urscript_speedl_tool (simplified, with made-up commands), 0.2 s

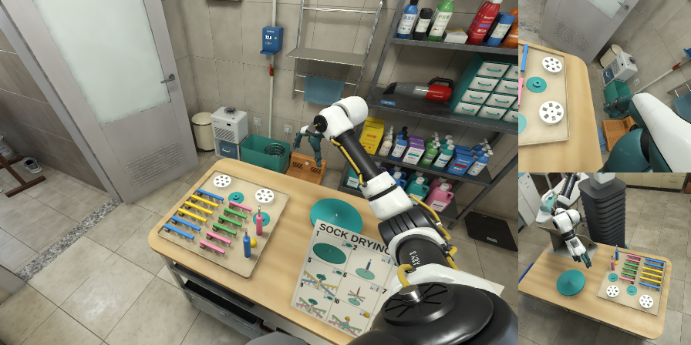R 162 472 615, 0 100 0, -50 0 87, 96, tips 15 -12 123, 24 105 124, 6 106 125, -10 40 67, -22 39 60. Base. Head -30 42. Camera 790, 0 67 74, 100 0 0

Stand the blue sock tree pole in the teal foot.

speedl(in_tool([0.123, -0.003, 0.043, 0.08, 0.00, -0.36]), a=5)
rq_move(0)
set_thumb([0.000, 0.000, 0.000])
set_index([0.000, 0.000, 0.000])
set_middle([0.000, 0.000, 0.000])
set_ring([0.000, 0.000, 0.000])
set_little([0.000, 0.000, 0.000])
set_base([0.000, 0.000, 0.00])
set_head([0.00, 0.00])
